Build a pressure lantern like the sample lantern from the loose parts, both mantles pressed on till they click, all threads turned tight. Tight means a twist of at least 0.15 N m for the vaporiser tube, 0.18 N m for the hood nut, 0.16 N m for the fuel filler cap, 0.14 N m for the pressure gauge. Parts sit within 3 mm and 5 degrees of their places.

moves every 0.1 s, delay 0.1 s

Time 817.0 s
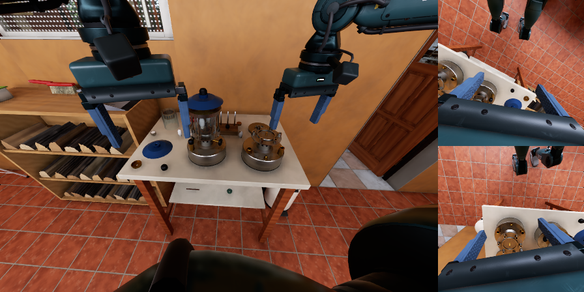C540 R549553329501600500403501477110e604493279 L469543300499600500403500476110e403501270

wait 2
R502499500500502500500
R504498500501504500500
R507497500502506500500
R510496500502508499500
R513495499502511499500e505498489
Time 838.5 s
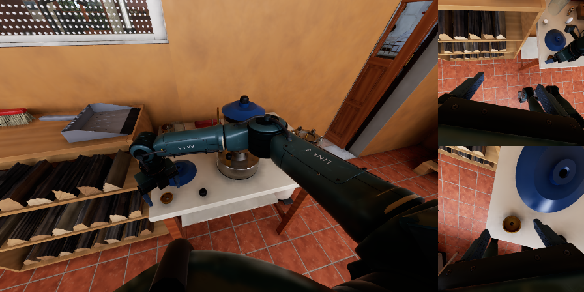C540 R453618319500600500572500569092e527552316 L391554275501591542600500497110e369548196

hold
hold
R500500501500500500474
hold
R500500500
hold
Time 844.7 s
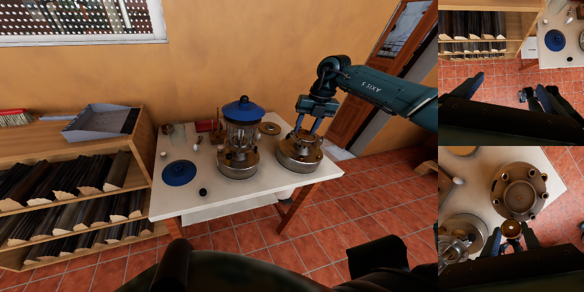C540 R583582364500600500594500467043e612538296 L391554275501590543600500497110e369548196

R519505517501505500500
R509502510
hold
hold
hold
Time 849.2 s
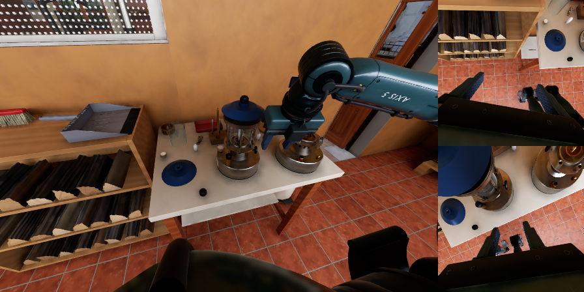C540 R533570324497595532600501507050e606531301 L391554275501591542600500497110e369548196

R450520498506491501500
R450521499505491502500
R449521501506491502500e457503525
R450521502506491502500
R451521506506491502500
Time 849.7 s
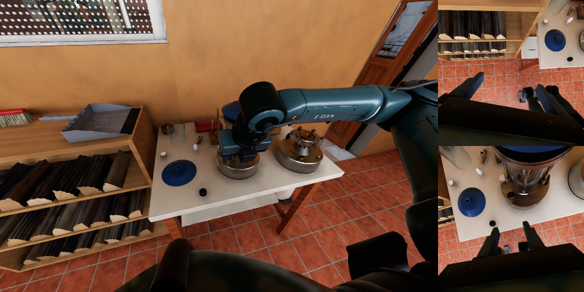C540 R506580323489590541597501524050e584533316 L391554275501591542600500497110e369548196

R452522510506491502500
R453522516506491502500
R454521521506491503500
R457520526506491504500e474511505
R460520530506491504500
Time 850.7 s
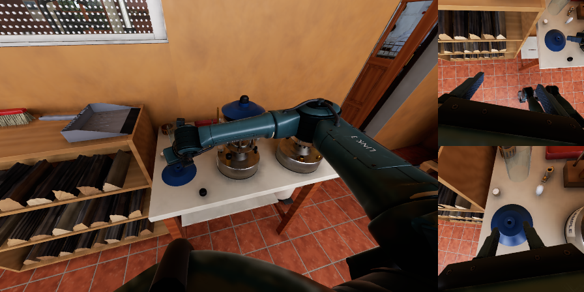C540 R460602348465579551584502555050e552548322 L391554275501591542600500497110e369548196

R465519537506492504500e472512497
R467519536505492504500e473513495
R469517534505492503500e472514493
R476513527505494503500
R485508519504496502500
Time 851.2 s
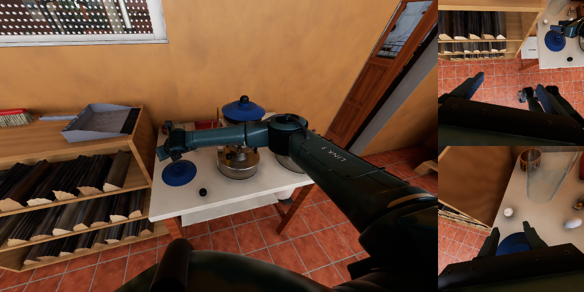C540 R441612366453572551574501567050e537555319 L391554275501591542600500497110e369548196

R494504511
R499501506
hold
hold
hold
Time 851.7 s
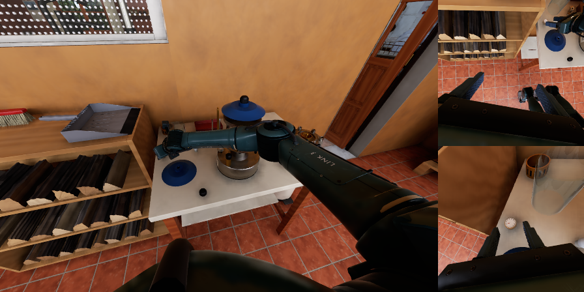C540 R438614369451570552573500569050e534556318 L391554275501591542600500497110e369548196

hold
R498505502
R494511504
R491514507500499500500
R490514510
R491512510
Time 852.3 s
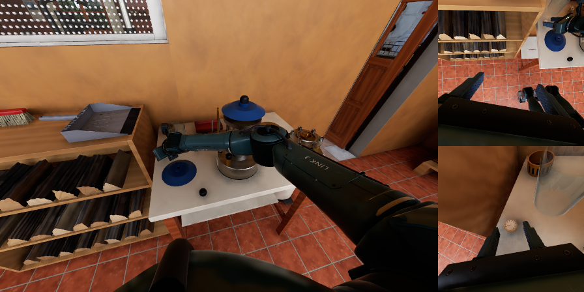C540 R435619373450570552572500569050e529560315 L391554275501591542600500497110e369548196

R492509507
R496504505
hold
hold
R500500500
hold
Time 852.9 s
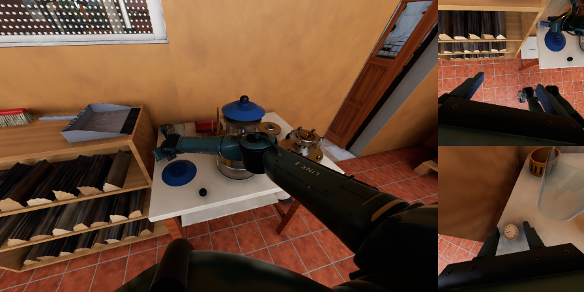C540 R433621375450570552572500569050e524562313 L391554275501591542600500497110e369548196

hold
R500500500500500500472
hold
hold
hold
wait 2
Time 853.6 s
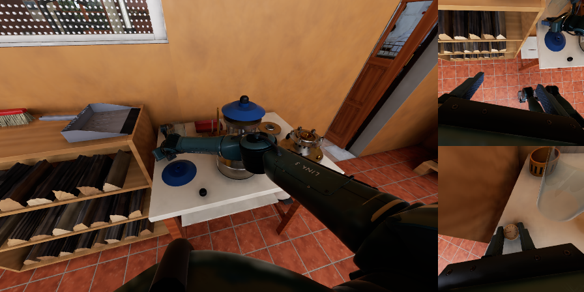C540 R433621375450570552572500570029e524562313 L391554275501591542600500497110e369548196

hold
R500500500500500500490
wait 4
R501490499
R504480497
R516475488
R529477478500499500500
R538479472
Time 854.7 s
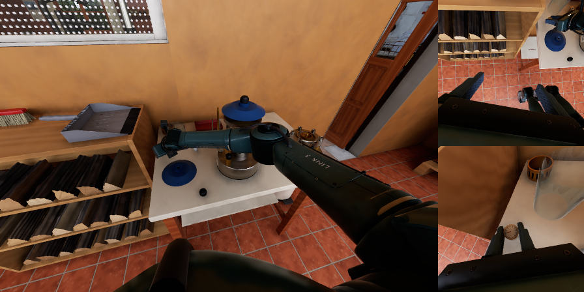C540 R439612370450569552572500570029e536556318 L391554275501590543600500497110e369548196

R540481470500499500500e551483511
R540482469
R540482469499499500500
R541482469499498500500
R542483469
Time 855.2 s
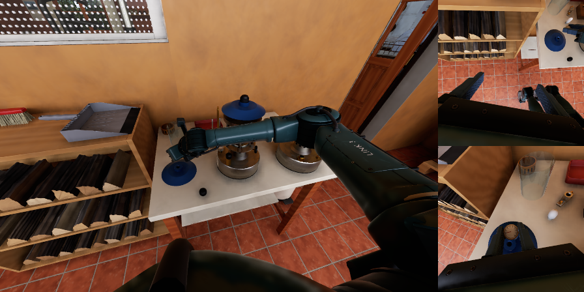C540 R461602353449569551570500571029e563548321 L391553275501590543600500497110e369548196

R543484471500499499500e546489492
R544486474500499499500e545488490
R546489476500499500500e547491485
R549492479e550494480
R551492483500499500500e553493474
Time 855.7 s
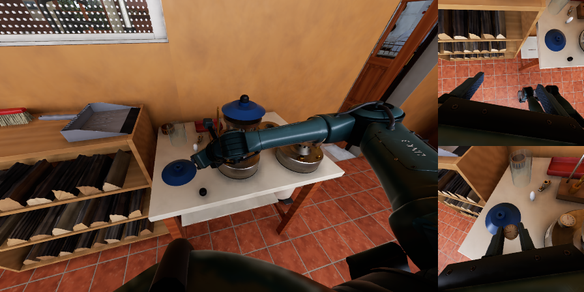C540 R483595340448569550569500572029e583545316 L391554275501591543600500497110e369549196

R553498486500498499500e553495468
R553499490e552496462
R554501491e552497456
R555502492499499500500e548499449
R555502493500498500500e545501442
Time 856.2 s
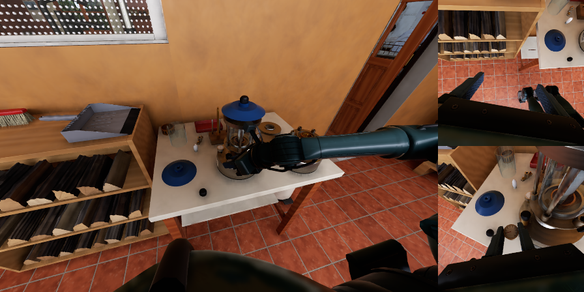C540 R514594333447569549568500573029e616542292 L391554275501591542600500497110e369548196

R555502493e538502439
R554502493500499499500
R554501493
R554501493500499500500
R554501493
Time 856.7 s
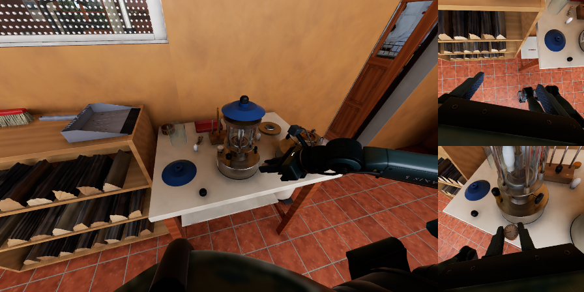C540 R543595330446569548566501575029e631544258 L391554275501590543600500497110e369548196

R555501493500499499500e504505444
R554501493500498499500e500506451
R554501493e497507456
R554502495e496506464
R553502498500498500500e496508474
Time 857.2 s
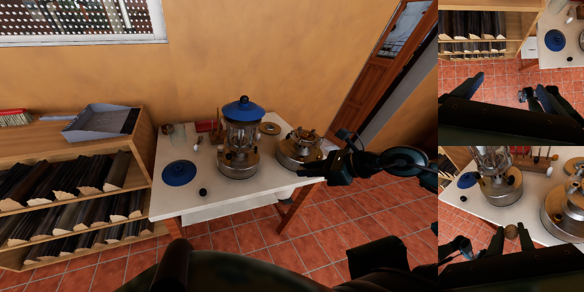C540 R572595326445569547565500576029e631547232 L391554275501591543600500497110e369548196

R551502506e498508490
R550502516e500508505
R545503526500499499500
R539504534500498499500
R532505540
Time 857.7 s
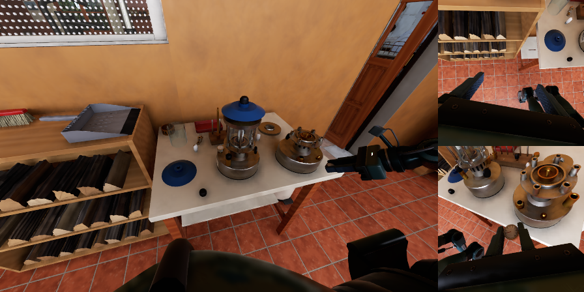C540 R597597336444569545563501578029e631550237 L391554275501590543600500497110e369548196

R525504541
R518502534501500500500
R512502523
R506501512
hold
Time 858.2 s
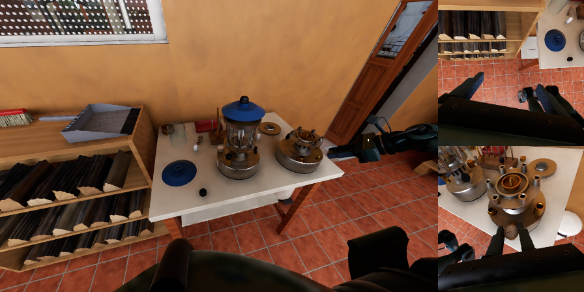C540 R606599351443569545562500578029e631547253 L391554275501591542600500497110e369548196

hold
hold
hold
R494501504
R488502509499500500500
R485504511499500499500
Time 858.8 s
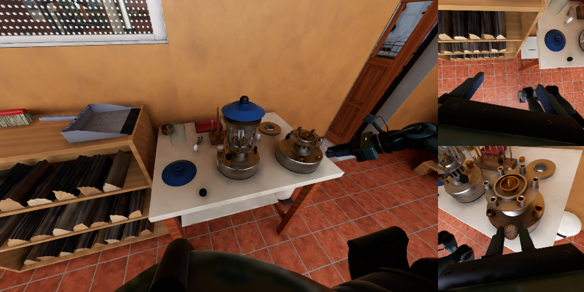C540 R604599353444570544562500578029e631546255 L391554275501591543600500497110e369548196

R487505510499500499500
R491506506
R497508502
R500509500
R501507500
